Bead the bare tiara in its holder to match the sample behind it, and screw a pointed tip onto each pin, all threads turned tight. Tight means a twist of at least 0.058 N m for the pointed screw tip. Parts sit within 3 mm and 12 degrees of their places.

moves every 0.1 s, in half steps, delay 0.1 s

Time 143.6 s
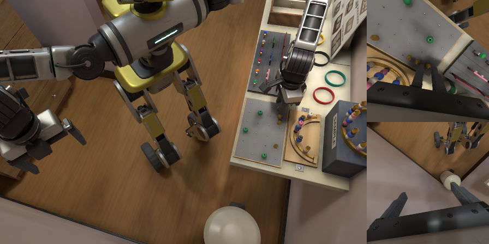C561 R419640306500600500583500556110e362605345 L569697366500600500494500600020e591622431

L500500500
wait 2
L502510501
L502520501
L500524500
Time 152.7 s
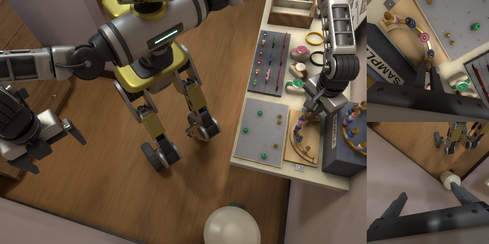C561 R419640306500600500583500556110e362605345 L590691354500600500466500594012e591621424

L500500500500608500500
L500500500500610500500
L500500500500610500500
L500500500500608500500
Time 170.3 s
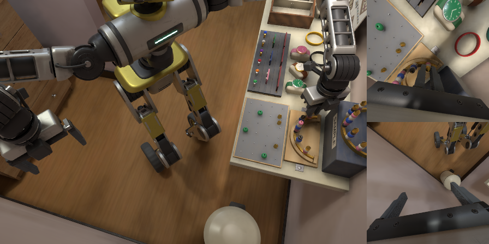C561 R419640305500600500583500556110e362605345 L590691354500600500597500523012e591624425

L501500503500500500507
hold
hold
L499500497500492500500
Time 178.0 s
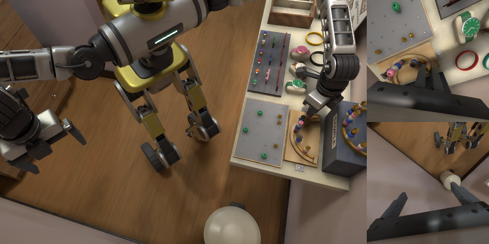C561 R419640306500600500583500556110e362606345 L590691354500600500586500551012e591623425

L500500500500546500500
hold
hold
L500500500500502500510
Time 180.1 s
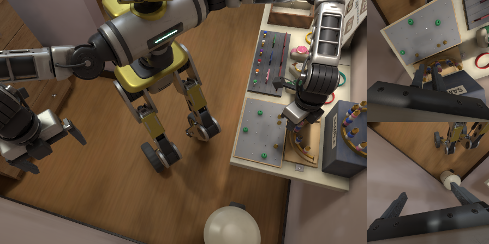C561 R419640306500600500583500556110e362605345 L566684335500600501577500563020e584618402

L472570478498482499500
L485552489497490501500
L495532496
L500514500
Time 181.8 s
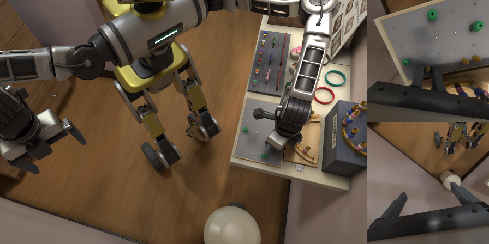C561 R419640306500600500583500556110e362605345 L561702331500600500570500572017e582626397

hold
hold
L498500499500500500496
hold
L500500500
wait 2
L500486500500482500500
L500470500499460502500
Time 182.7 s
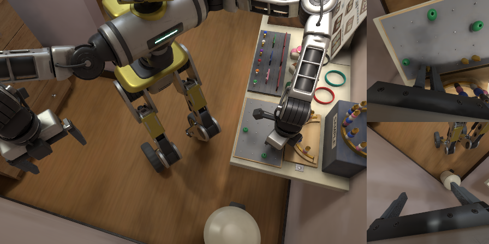C561 R419640306500600500583500556110e362605345 L561702331501600500570500572012e582625396

L500462500499430502500
L502464501502404501500e497472503
L504464500502392501500e495468502
L507466499500390500500e496470505
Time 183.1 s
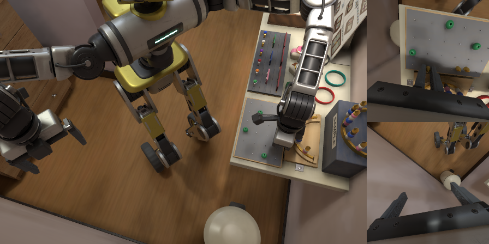C561 R419640306500600500583500556110e362605345 L561695331500600500519500598012e582619397

L510470502500390500500
L510472502500390500500
L513474501500390500500
L515476500500390500500
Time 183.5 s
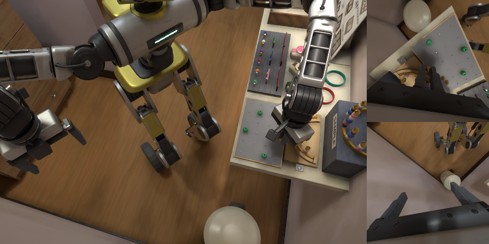C561 R419640306500600500583500556110e362605345 L563689331500600500450500587012e581616399

L519478501500390500500e496478505
L523480503500390500500e494474504
L525482502500390500500
L528484501500390500500
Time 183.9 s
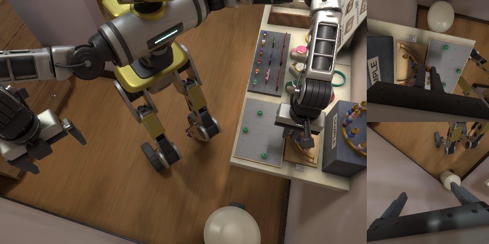C561 R419640306500600500583500556110e362605345 L567684332500600500403500524012e581611400

L533488503500390500500
L536492502501396498500
L532498502501428498500
L522500500500462500500
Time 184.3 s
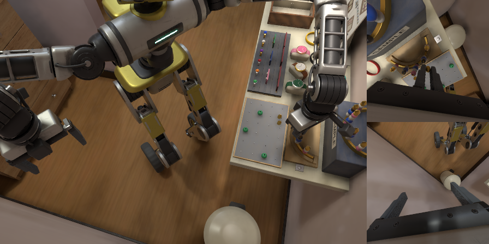C561 R419640306500600500583500556110e362605345 L573681332500600500415500447012e581609402

L511500500500484500500
hold
hold
hold
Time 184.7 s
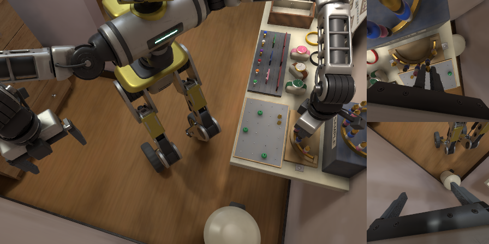C561 R419640306500600500583500556110e362605345 L576681332500600500426500433012e581609402

hold
L499510502
L499520502
L499526502
L499524502
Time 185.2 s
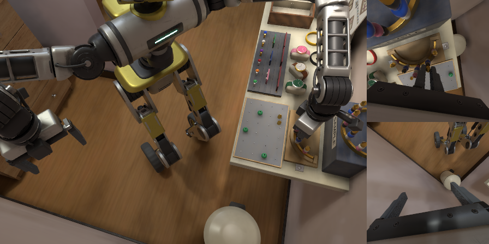C561 R419640306500600500583500556110e362605345 L576684332500600500426500433012e581609402

L500518500
L500512500499508502500
L500506500499546502500e501504498
L500502500500588500500
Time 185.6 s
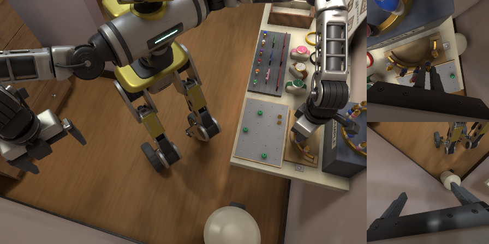C561 R419640306500600500583500556110e362605345 L576687332500600500422500438012e581611401

L500502500500608500500
L500502500500612500500
L500502500500614500500
L500502500500614500500e504510502
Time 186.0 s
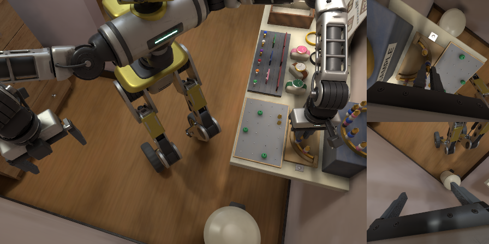C561 R419640306500600500583500556110e362606345 L576687332500600500401500511012e582614402

L500502500500614500500
L500502500500614500500
L500502500500614500500
L500502500500614500500
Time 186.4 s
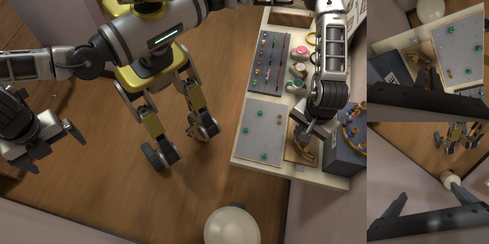C561 R419640306500600500583500556110e362606345 L576687332500600500442500581012e583616402

L498502499499614502500e504510502
L498502499500614500500
L499500502500614500500
L499500502500614500500
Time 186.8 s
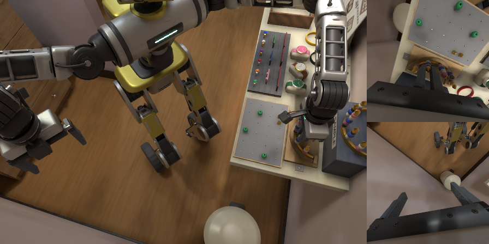C561 R419640306500600500583500556110e362605345 L576687332500600500521500598012e584619403

L500502500502614501500e500504500
L500502500502614501500
L499502502500614500500
L499500502500606500500
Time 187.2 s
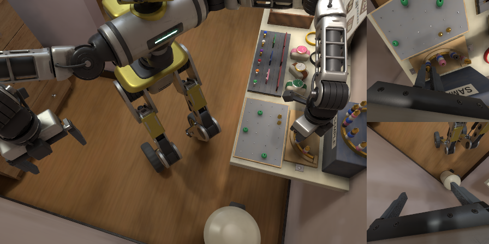C561 R419640305500600500583500556110e362606345 L576687332500600500587500550012e584620403

L499502502500568500500
hold
hold
L500502500502500501500
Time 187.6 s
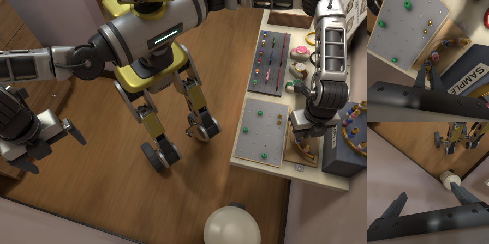C561 R419640305500600500583500556110e362605345 L576687332500600500599500511012e585622403

hold
hold
L499500502500500500510
L499500502500500500507
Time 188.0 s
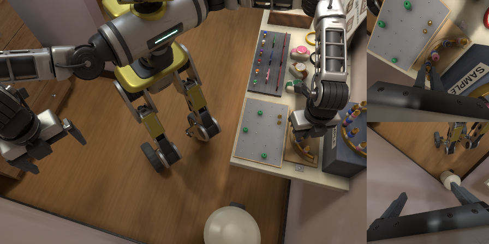C561 R419640306500600500583500556110e362605345 L576687332500600500599500511012e585622403

hold
L503500499
L503500499500492500500
L500500500500452500500
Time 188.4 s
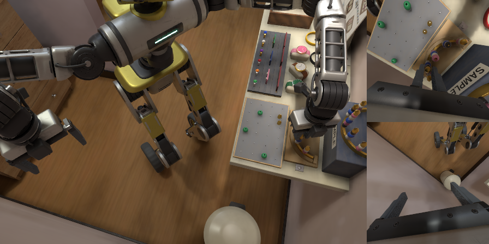C561 R419640306500600500583500556110e362605345 L576688332500600500599500511019e585622403

L498500499500410500500e497488501
L500500500500390500500
L501500498500388500500
L500500500500386500500
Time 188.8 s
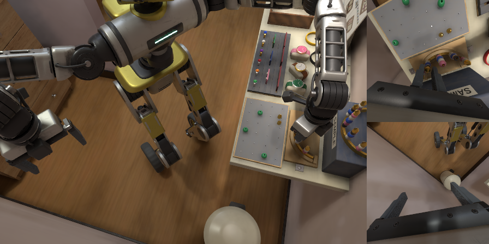C561 R419640306500600500583500556110e362606345 L576688332500600500573500568019e584620403

L500498500500386500500
L500500500500386500500e496486498
L500500500500386500500
L500500500500386500500
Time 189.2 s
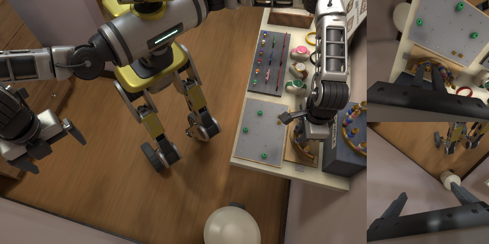C561 R419640306500600500583500556110e362605345 L576688332500600500498500600019e584619402

L500500500500386500500
L500500500500386500500e496488498
L500500500500386500500
L500500500500386500500
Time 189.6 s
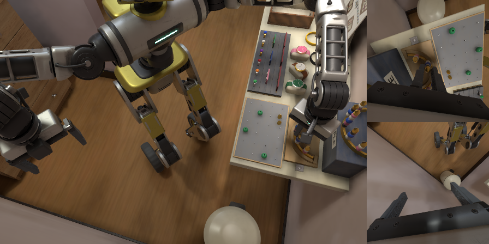C561 R419640306500600500583500556110e362605345 L576688332500600500424500566019e583616402

L500500500500386500500e494484498
L498500499500386500500
L500500500500388500500
L500500500500388500500
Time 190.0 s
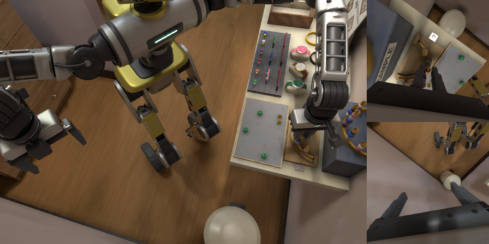C561 R419640306500600500583500556110e362605345 L576688332500600500401500488019e582613402

L500500500500394500490
L500500500500430500500
L500500500500472500500
L500500500500496500496
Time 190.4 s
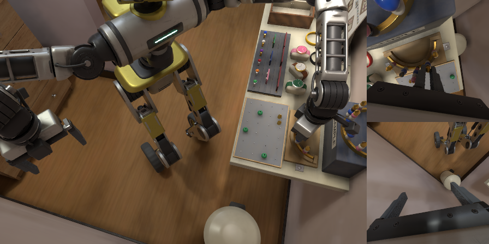C561 R419640305500600500583500556110e362605345 L576688332500600500426499433012e582612401

L500500500501510498500
L500500500501548498500e499500497
L500500500500590500500
L500500500500610500500
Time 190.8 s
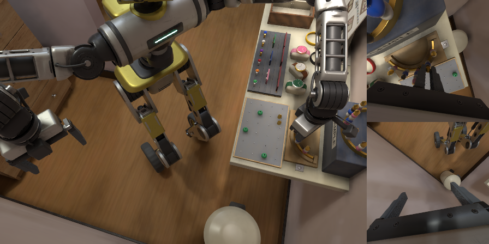C561 R419640306500600500583500556110e362605345 L576688332500600500413500451012e581612401

L500500500500612500500
L500500500500614500500
L500500500500614500500e504510502
L500500500500614500500
